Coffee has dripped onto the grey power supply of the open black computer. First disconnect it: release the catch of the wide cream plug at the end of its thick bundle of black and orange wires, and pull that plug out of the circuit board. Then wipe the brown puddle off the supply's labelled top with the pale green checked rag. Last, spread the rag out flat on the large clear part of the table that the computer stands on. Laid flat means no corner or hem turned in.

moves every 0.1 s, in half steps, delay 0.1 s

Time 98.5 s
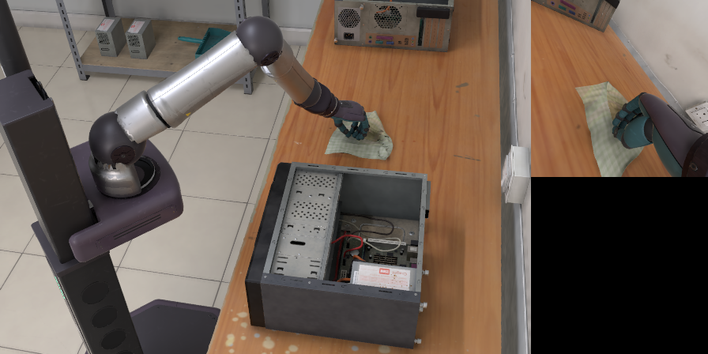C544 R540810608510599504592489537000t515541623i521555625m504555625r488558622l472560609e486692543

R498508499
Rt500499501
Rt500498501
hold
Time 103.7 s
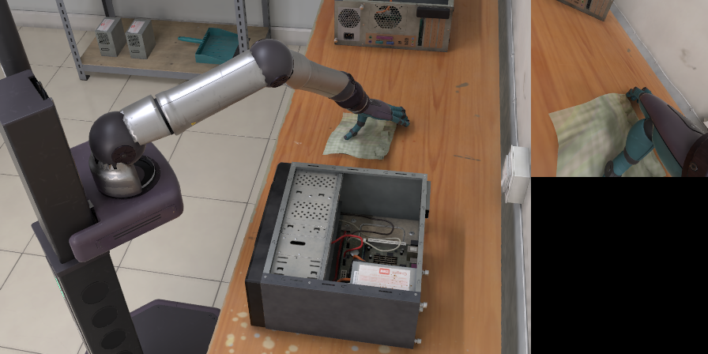C544 R558816615501600500593499538096t515463606i521630607m504630608r487631604l470623586e491708547

R498432474501518496500t500512510i500487510m500488510r500488510l502488511
R495438458501532496500i500488510m500488510r500488510l501488511
R495448446499542496500t500510507i500489508m500488508r500488509l500488509
R494454443499544496500t500506504i500488508m500488508r500487508l500487508
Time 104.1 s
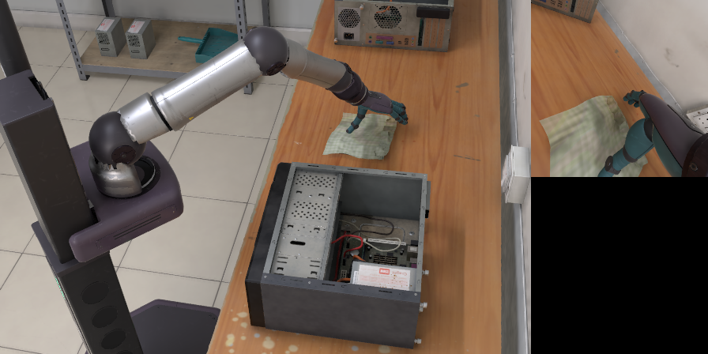C544 R557806611503600501596497526096t515474615i521618617m504619618r487620614l472609599e489700546

R495458441499544496500t500505503i500487507m500488507r500487506l500489506
R495460441499546496500t500504502i500486505m500488504r500487504l500489505
R495462441499546496500t500505503i500486503m500487502r500488501l500489503
R493462440499546496500t500508504m500488500r500487501l500487502
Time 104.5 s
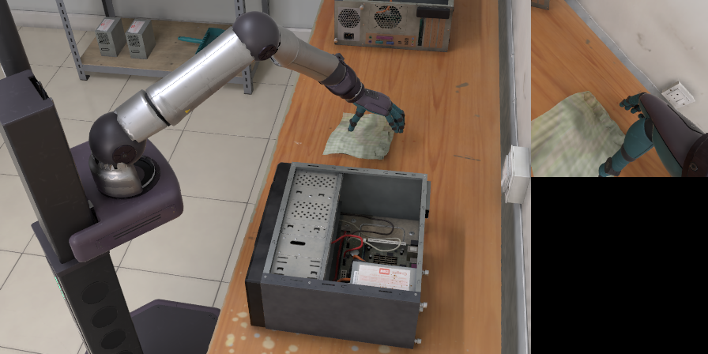C544 R557800602506600500600494503096t515480619i521604624m504606625r487606621l473594607e485691547

R493460440499544496500t500510504i500487500m500488500r500488500l499490500
R494462445499542496500t500512504i500489500m500488500r500488500
R497472461499530497500t500511502i500489500m500488500r500488500l500493499
Rt500512501i500489500m500488500r500488500l500489500
